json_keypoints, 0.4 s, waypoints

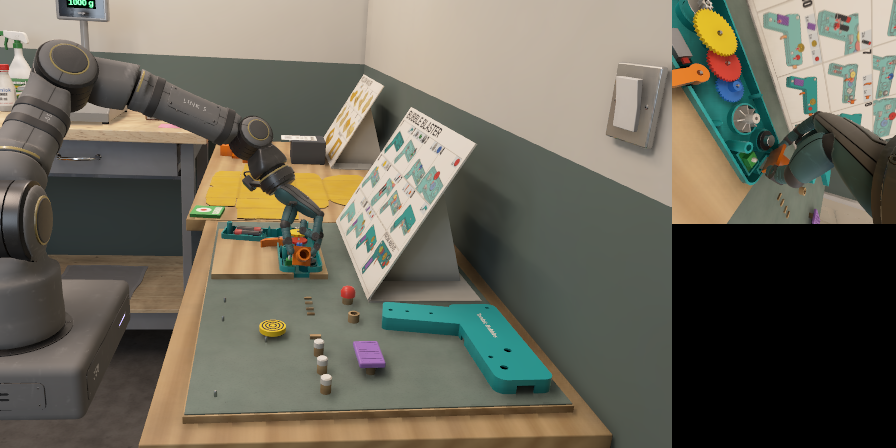R 464 229 57, -5 -45 -89, 99 8 -10, 16, tips 11 20 104, 13 58 105, 6 38 52. Base. Camera 402 -820 442, 11 95 -30, 99 -10 5
{"arm": {"points": [470.6, 282.8, 164.0, 446.6, 227.8, 58.5, 482.3, 230.6, 55.1], "thumb": [11.0, 19.7, 104.0], "index": [12.5, 58.3, 105.1], "middle": [5.7, 38.1, 52.2]}, "base": [0.0, 0.0, 0.000]}

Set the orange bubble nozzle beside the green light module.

{"arm": {"points": [472.1, 260.7, 171.0, 456.3, 224.2, 57.4, 476.6, 226.3, 55.7], "thumb": [12.9, 40.5, 98.1], "index": [16.0, 38.7, 98.5], "middle": [5.7, 38.2, 52.1]}, "base": [0.0, -0.1, 0.000]}
